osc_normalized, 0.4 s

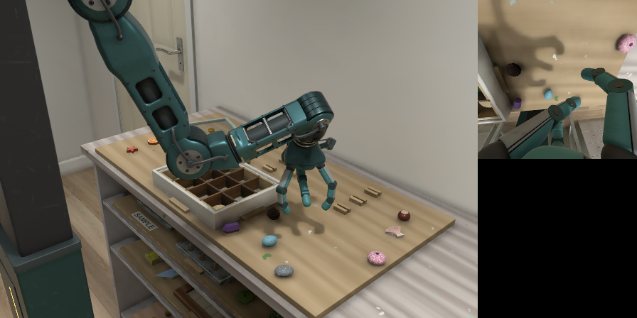R 435 -150 115, -5 -11 -99, -48 -87 12, 76, tips 0 35 135, 45 26 153, -45 26 153. Base. Camera -258 -804 694, 55 71 -45, 79 -62 -1

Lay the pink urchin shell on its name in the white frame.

[0.225, -0.540, 0.012, -0.073, 0.037, 0.174, -0.04, 0.000, 0.000, 0.000, 0.000, 0.000, 0.000, 0.000, 0.000, 0.000, 0.000, 0.000, 0.000]
